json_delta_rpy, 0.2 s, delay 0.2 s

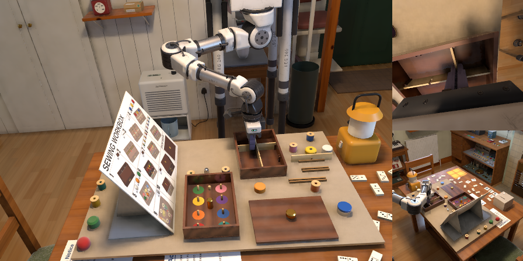R 608 -68 52, 0 0 -100, -100 -1 0, 3. Base. Camera 1575 -206 789, -83 -5 -56, 0 100 -9

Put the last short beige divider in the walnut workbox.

{"arm": {"position": {"x": 0.0, "y": 0.0, "z": 4.5}, "grip": 0.12}}
